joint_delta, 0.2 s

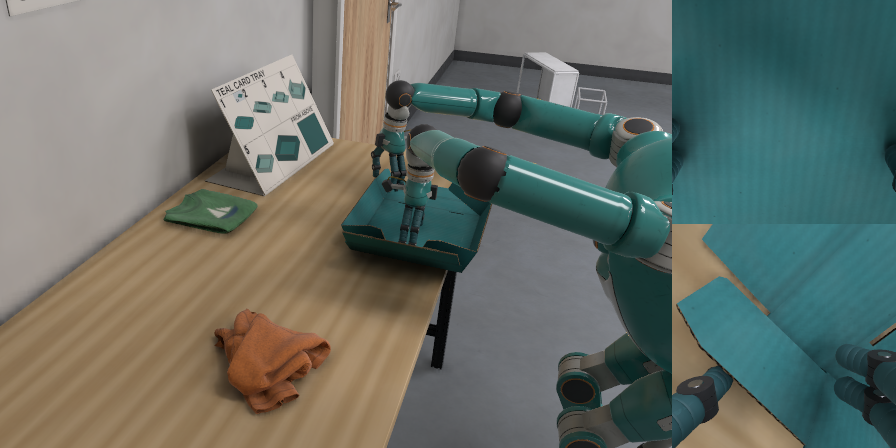R joints 113 52 -62 62 82 -95 -102, 682 -216 843, 10 0 -100, -71 70 -7, 65, tips 0 -42 146, 12 41 146, -12 40 146. L joints 134 39 -96 80 -72 78 -26, 559 4 817, 0 0 -100, -3 -100 0, 126, tips 0 75 146, 12 -74 147, -12 -74 147. Torso joints 322. Base. Camera 383 1286 1548, 24 -84 -48, -96 -29 3

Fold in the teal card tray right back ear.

R490498500501496510501501t500500500i500500500m500501500 L496500498500499497499491t500497500i500503501m500503501 B500500500
